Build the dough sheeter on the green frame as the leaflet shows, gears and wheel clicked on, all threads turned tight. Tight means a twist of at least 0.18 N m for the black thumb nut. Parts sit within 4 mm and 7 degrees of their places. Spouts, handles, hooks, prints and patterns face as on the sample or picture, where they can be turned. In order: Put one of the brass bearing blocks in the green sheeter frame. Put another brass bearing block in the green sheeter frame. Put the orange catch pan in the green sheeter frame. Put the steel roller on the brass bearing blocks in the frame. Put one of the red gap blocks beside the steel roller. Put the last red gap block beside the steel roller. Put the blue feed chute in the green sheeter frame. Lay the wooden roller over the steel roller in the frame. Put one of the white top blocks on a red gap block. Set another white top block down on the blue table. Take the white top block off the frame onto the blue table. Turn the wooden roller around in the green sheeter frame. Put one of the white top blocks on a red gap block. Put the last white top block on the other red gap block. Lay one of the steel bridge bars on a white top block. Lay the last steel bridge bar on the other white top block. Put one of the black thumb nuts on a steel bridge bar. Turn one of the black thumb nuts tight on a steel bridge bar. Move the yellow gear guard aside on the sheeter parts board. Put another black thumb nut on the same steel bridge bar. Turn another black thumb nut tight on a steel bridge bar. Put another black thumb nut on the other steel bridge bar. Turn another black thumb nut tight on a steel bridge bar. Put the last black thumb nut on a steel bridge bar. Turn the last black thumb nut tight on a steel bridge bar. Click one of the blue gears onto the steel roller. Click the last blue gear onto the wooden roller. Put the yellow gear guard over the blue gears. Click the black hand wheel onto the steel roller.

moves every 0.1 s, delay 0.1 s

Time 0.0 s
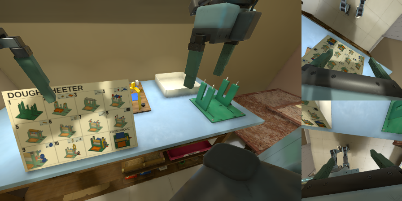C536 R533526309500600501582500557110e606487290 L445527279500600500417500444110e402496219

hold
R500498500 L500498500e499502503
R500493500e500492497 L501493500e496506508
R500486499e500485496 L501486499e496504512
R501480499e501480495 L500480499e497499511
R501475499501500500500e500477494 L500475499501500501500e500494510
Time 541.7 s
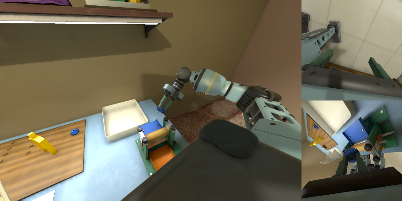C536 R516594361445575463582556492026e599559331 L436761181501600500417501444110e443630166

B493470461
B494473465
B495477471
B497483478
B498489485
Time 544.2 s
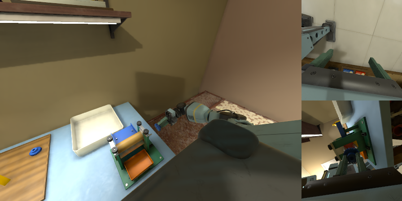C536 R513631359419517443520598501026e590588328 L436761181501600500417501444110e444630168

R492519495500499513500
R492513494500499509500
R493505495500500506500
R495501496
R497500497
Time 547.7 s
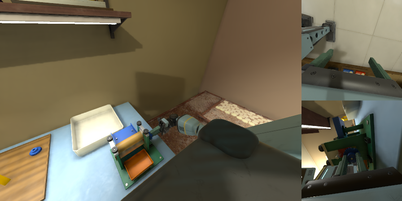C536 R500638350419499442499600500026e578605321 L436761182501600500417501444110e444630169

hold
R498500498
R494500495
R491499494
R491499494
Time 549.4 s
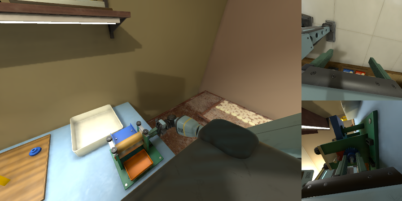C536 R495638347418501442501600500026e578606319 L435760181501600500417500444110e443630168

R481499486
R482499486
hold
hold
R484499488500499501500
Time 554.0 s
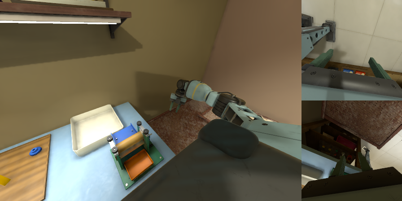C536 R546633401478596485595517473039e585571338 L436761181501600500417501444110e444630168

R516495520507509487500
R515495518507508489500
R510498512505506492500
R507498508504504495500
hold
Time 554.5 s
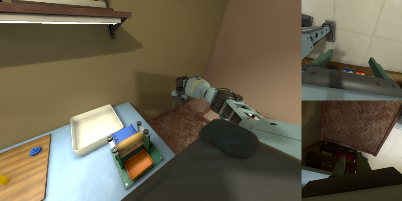C536 R554630410498600498591501459039e582568340 L436761182501600500417501444110e444630169

hold
hold
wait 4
B500502503
B501505513
B502509528
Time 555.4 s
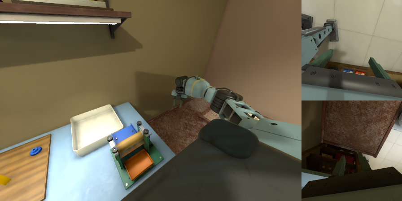C536 R555630411499600500591500458039e582567340 L436761182501600500417501444110e444630168

B503513542
R498500500 B504517553
B504520562
B504523568
B504524572
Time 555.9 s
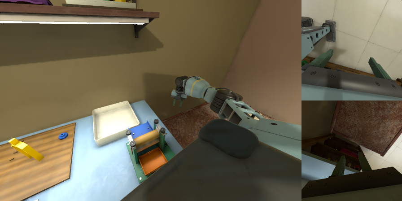C536 R555630411499600500591500458039e582568339 L436761181501600500417501444110e444630168

B504524572
B504522569
B504520563
B503518554
B503514543
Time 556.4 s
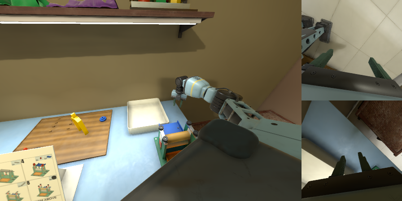C536 R555630411500600500591500458039e582568340 L436761182501600500417501444110e444630169

B502510530
B501505516
B501502508
B503503513
B506506527
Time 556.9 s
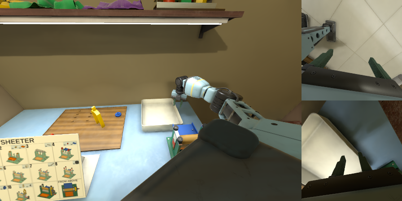C536 R555630411500600500591500458039e582568340 L436761182501600500417501444110e444630169

B510510542
B513513554
B514516563
B515517569
B516518572
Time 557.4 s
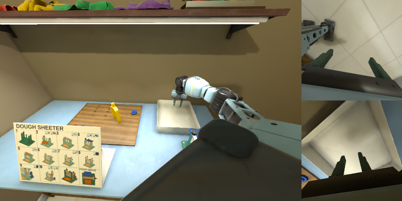C536 R555630411499600500591500458039e582568339 L436761181501600500417501444110e444630168

B516518572
B515517568
B514515562
B512513553
B509510541
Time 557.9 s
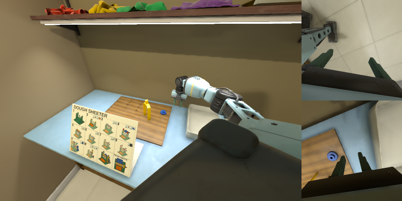C536 R555630411500600500591500458039e582568340 L436761182501600500417501444110e444630168

B506507528
B503503514
hold
hold
hold
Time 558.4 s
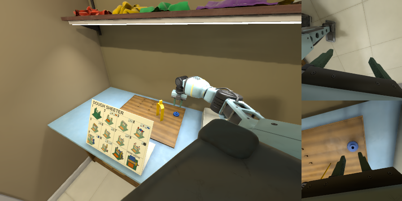C536 R555630411500600500591500458039e582568340 L436761182501600500417501444110e444630169

hold
hold
hold
hold
R501507500
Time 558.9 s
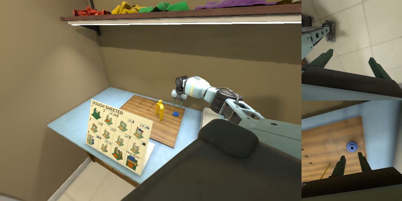C536 R555630411500600500591500458039e582568340 L436761182501600500417501444110e444630169

R501514501
R500520501500501500500
R501523500
R501519500
R500512501500501499500
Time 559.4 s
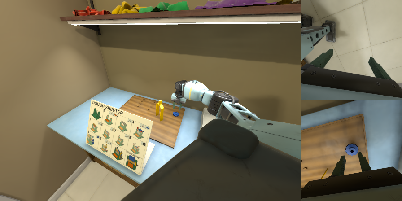C536 R555639411500600500590500457039e580571340 L436761182501600500417501444110e444630169

R500507500
R500504500500500500500
R500502500
hold
hold
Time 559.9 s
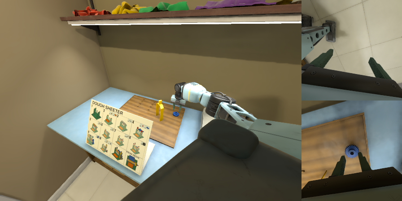C536 R555642412500600500590500456039e578573340 L436761182501600500417501444110e444630169

hold
hold
hold
R501500500
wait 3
R501506500
R501512500
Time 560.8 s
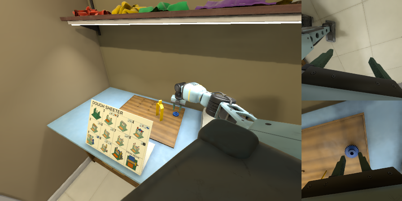C536 R555642412500600500590500456039e578573340 L436761182501600500417501444110e444630169

R501515500501500500500
R501514500
R500511500
R500507500
R500504500
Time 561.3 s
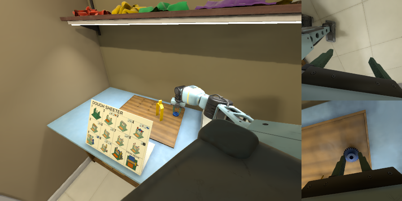C536 R556649412500600500590500456039e576576339 L436761182501600500417501444110e444630169

hold
hold
R500500500500500500461
hold
hold
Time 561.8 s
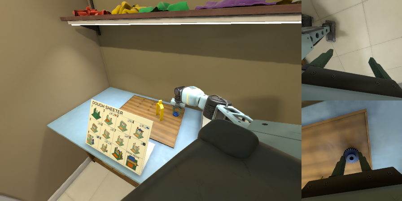C536 R556650412500600500590500456033e575576339 L436761182501600500417501444110e444630169

hold
hold
hold
R500494500499499501500
R500487499499498503500
R498481496498497507500
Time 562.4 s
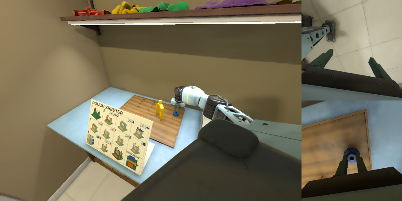C536 R556648412499600500590501457025e575576339 L436761182501600500417501444110e444630168

R496477492496495511500
R496475489495493513500
R496474487496492515500
R495474485496492515500
R495473484496493515500
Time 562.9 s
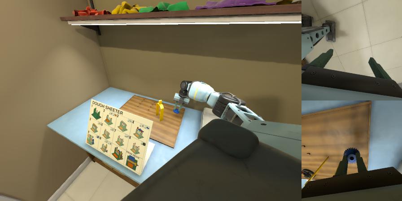C536 R554635406477597492593519467025e585572337 L436761182501600500417501444110e444630169

R495474484497493516500e520491493
R495473484497493516500
R495473484497493516500
R495474484498493516500
R496475485499494515500
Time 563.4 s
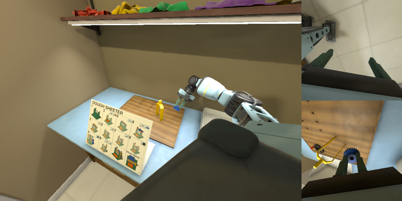C536 R551621398451586483587545478025e595568333 L436761182501600500417501444110e444630169

R497478486499495513500
R498484490499496510500
R498490494499498506500
R499496498499499503500
hold
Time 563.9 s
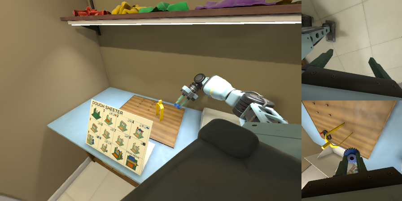C536 R549612392438575478578560484025e602566330 L436761182501600500417501444110e444630169

R500500500
hold
B500500499
B497499494
B493497484
B489494472
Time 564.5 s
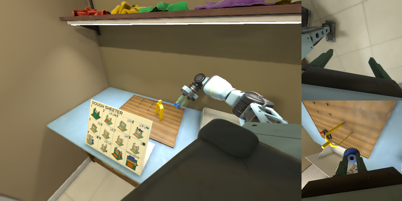C536 R550612392438575477578560484025e602567329 L436761181501600500417501444110e444630168

B484492461
B479490451
B476489443
B473488435
B470487429
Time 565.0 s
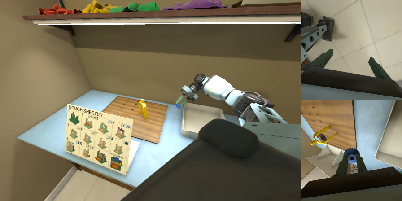C536 R550612392437575477578560484025e602567329 L436761182501600500417501444110e444630169

B469487426
B468487424
B468486423
B468486424
B470487428
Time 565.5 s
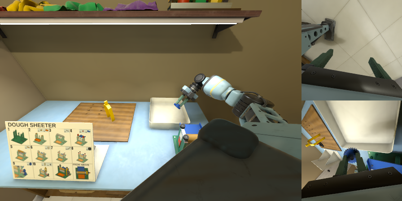C536 R550611392437575478578561484025e606567326 L436761182501600500417501444110e444630170

B472488433
B475489439
B478490447
B482492457
B486494467
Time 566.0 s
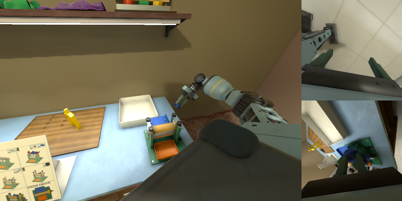C536 R549611392437575478578561484025e601567330 L435761182501600500417501444110e443630169

B491496478
B496498489
hold
hold
hold
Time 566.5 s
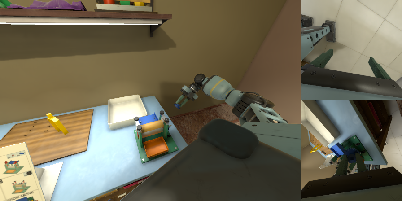C536 R549611392437575478578561484025e601567330 L436761182501600500417501444110e444630169

hold
R500502497500499503500
R498504494500498506500
R497508490500497511500
R496510486500496515500
